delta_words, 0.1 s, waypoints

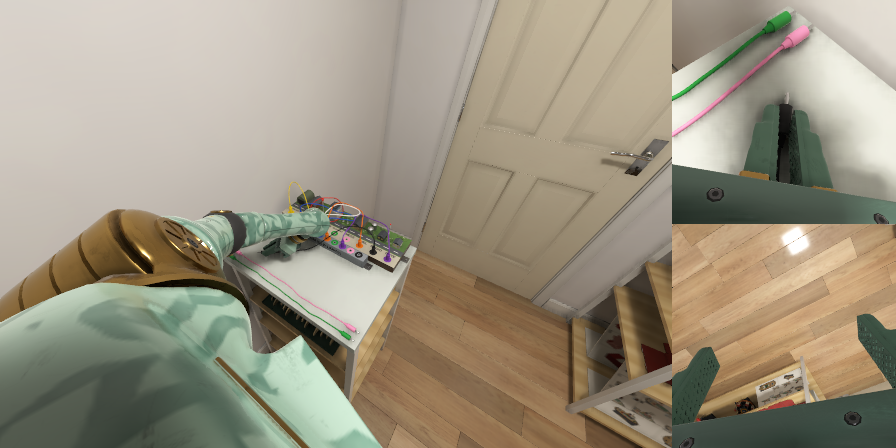R 449 202 -227, 0 100 0, -64 0 77, 110. L -229 607 544, -80 60 0, 0 0 100, 10. Base. Head 50 42. Camera 622, 0 67 74, 100 0 0

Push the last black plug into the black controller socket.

R right 0 tipaway 0 L right 10 up 40 away 10 tipaway 0 close 10 B500500500 E498500
